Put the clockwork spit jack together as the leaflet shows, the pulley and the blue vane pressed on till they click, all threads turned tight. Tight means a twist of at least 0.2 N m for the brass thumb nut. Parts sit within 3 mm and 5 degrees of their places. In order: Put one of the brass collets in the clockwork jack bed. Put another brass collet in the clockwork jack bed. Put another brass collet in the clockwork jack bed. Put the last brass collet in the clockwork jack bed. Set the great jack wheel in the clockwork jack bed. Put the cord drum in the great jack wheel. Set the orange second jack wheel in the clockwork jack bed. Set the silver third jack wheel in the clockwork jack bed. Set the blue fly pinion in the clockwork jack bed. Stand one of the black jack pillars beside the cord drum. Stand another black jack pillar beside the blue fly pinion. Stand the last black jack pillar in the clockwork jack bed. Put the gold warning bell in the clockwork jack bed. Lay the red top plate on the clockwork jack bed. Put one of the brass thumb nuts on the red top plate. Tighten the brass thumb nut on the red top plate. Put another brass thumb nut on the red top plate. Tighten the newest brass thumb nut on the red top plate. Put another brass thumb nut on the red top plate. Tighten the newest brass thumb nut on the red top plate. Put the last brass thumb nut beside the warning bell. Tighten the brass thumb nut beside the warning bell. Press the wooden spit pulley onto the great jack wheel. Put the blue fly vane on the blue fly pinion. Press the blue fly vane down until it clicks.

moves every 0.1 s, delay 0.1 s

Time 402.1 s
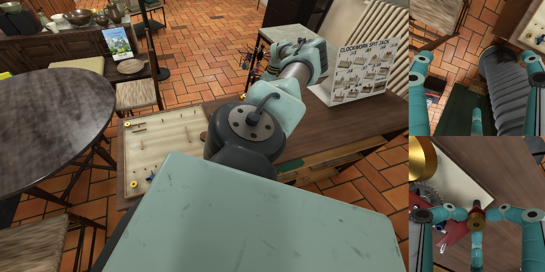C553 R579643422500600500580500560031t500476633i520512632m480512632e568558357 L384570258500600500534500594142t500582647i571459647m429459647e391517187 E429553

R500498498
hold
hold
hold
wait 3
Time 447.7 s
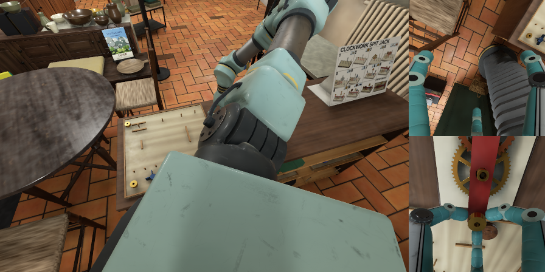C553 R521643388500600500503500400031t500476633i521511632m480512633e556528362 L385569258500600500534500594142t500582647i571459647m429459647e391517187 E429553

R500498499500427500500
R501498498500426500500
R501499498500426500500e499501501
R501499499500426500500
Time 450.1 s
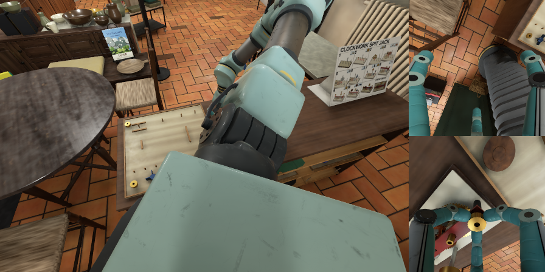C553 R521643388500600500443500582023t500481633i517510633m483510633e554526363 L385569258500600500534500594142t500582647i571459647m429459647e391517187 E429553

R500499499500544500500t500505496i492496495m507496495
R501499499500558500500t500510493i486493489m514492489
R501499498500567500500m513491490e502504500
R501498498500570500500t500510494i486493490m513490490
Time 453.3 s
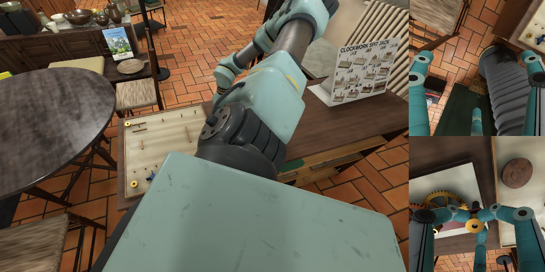C553 R520644387500600500409500542018t500481632i514501630m490514631e558531362 L385570258500600500534500594142t500582647i571459647m429459647e391517188 E429553

R503497501500499500500t500504498i496501498m503495497
R503497501500493500500t500499500i501500500m499500500
R503497500500473500500t500498500i501501500m498500500e500501500
R502498500500450500500t500496500i501501500m497500500
R502498500500434500500t500496500i502502499m496500500
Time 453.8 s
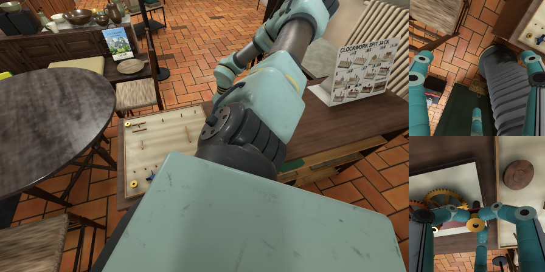C553 R520643387500600500405500532022t500480632i517502631m489517631e558530362 L385570258500600500534500594142t500582647i571459647m429459647e391517188 E429553

R501498499500428500500t500496500i504506500m493500500
R501498499500427501500t500499500i504507500m493497501e498500501
R500499499500427501500i502508501
R500499499500426500500i500504501m497497501
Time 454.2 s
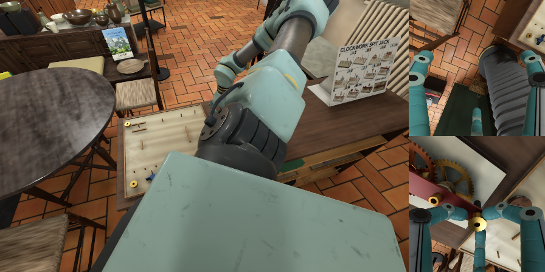C553 R521643388500600500411500454031t500475632i521508631m483515631e557529362 L385569258500600500534500594142t500582647i571459647m429459647e391517187 E429553

R501499499500426500500
R500498498500426500500
R501498498500431500500m499499500
R500498498500451500500e501501500
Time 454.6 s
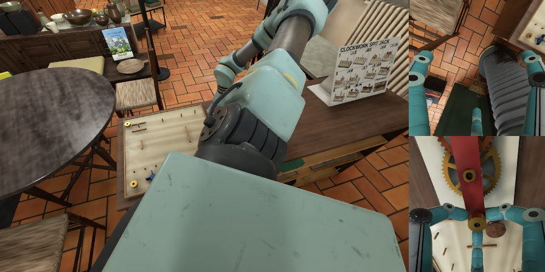C553 R521643388500600499480500402032t500476632i521512632m480513632e556529362 L385569258500600500534500594142t500582647i571459647m429459647e391517187 E429553

hold
R500499499
hold
hold
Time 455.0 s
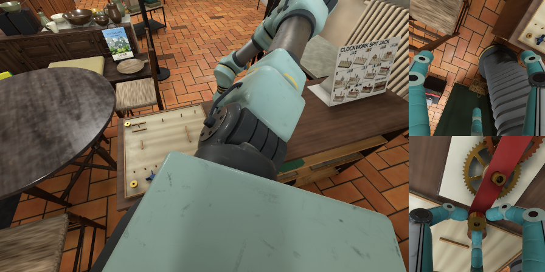C553 R520643387500600499522499403032t500476632i521512632m479512632e556529362 L385569258500600500534500594142t500582647i571459647m429459647e391517187 E429553

R501498499501502501500t500504500i497499500m503498500
R501498499501505501500t500505500i496498500m504498500
R501498499500515500500m504498500
R501499498500525500500t500503500i496498500m504498500
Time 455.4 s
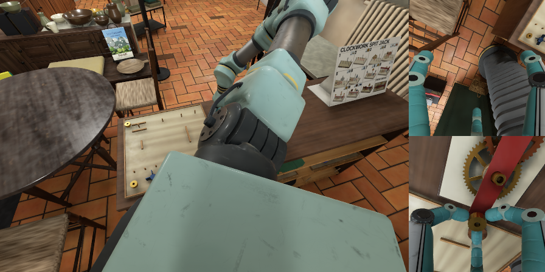C553 R521643388500600500520500402027t500479632i519511632m481511632e557529362 L385569258500600500534500594142t500582647i571459647m429459647e391517187 E429553

R501499499500537500500t500498500i496498500m499500500
R501499499500546500500t500499500i499500500m501499499
R501498499500551500500t500505497i493496495m508495495
R500498499500552500500t500510494i487493490m515492490
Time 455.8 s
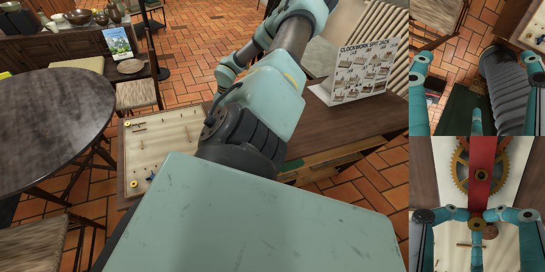C553 R521643388500600500482500402024t500479632i517509633m482510633e557529362 L385569258500600500534500594142t500582647i571459647m429459647e391517187 E429553

R500498499500552500500t500513492i482490486m519489486
R500498499500549500500t500508495i485495491m513490490
R501497499500535500500t500508495i483497490m510488490
R501497498500519500500t500510494i481498488m509485489
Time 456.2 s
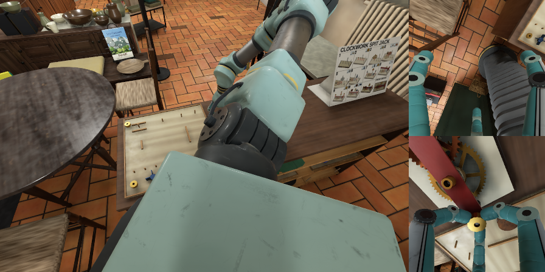C553 R520643388500600500429500430020t500482631i518504631m489513631e557529362 L385569258500600500534500594142t500582647i571459647m429459647e391517187 E429553

Rt500512493i479498487m510482488
Rm509481488
Ri481499488
R500497500500502500500i482499489m510480487
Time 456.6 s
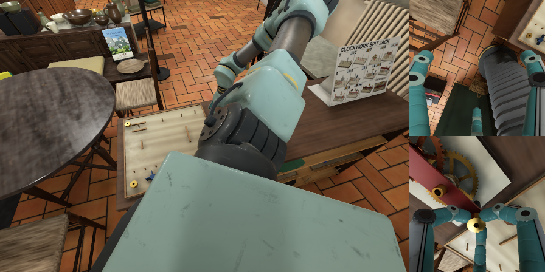C553 R521643387500600500418500442019t500481631i516504630m489514631e557529362 L385569258500600500534500594142t500582647i571459647m429459647e391517187 E429553

R500497501500510500500
R500497501500521500500t500512492m510479486e502504500
R500497501501539500500
R500497501501550500500i483501490m509477486
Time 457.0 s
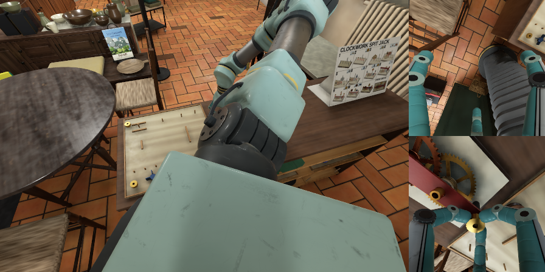C553 R521643387500600499413500451018t500482631i514504630m489514631e557529362 L385569258500600500534500594142t500582647i571459647m429459647e391517188 E429553

R500497502500541500500
R500497502500523500500t500512492i484505491m507474486
hold
Ri481508491m508475486
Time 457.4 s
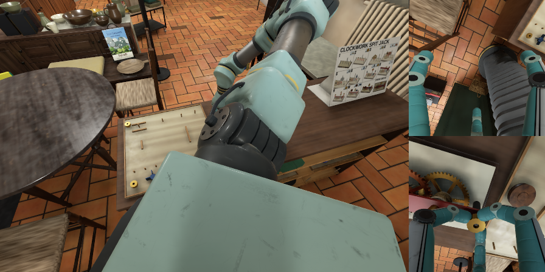C553 R521644387500600500400500494018t500482631i516501630m489514631e557530362 L385570258500600500534500594142t500582647i571459647m429459647e391517188 E429553

hold
R500497500500504500500i480509491
R501497500500517500500
R500497500500530500500i479510490
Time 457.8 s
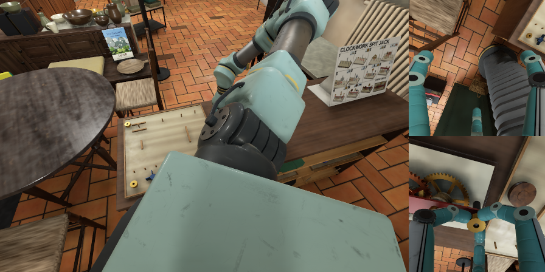C553 R520644387500600500400500496019t500482631i516501630m487513631e557530362 L385570258500600500534500594142t500582647i571459647m429459647e391517188 E429553

R501497500500528500500
hold
hold
hold
